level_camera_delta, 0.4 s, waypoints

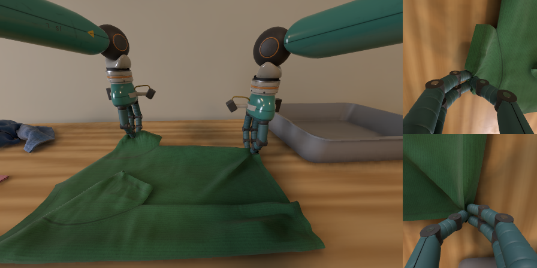R 143 208 338, 0 100 2, -6 -2 100, 0, tips 0 -10 146, 12 4 146, -12 3 148. L -212 192 399, 0 100 1, 5 1 -100, 0, tips 0 7 146, 12 -5 146, -12 -5 147. Base. Head -3 27. Camera 247, 0 45 89, 100 0 0

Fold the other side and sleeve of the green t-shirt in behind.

R500489491502500500500t500514493i500492495m500487494 L501462474502500500500t500485493i500509496m500512494
